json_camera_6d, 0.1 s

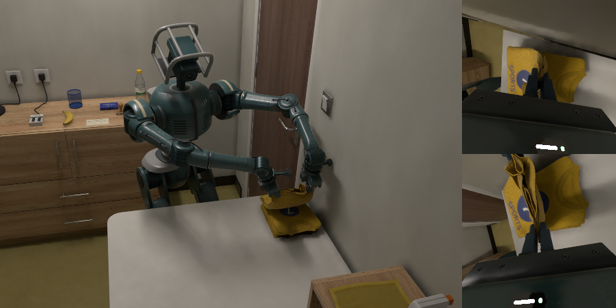R 189 163 1935, 36 55 75, 21 74 -64, 7. L 328 147 1988, -1 65 76, 23 74 -63, 7. Base. Camera 2077, 3 -86 -51
{"right": {"position": [0.189, 0.163, 1.935], "rotation": [0.910, -0.387, -0.145, 0.211, 0.737, -0.643], "gripper": 0.007}, "left": {"position": [0.328, 0.147, 1.988], "rotation": [0.974, -0.168, 0.155, 0.228, 0.739, -0.634], "gripper": 0.007}, "base": [0.000, 0.000, 0.000]}

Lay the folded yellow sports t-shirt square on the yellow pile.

{"right": {"position": [0.192, 0.183, 1.933], "rotation": [0.907, -0.399, -0.136, 0.215, 0.715, -0.665], "gripper": 0.004}, "left": {"position": [0.332, 0.165, 1.987], "rotation": [0.975, -0.167, 0.149, 0.223, 0.718, -0.659], "gripper": 0.006}, "base": [0.000, 0.000, 0.000]}
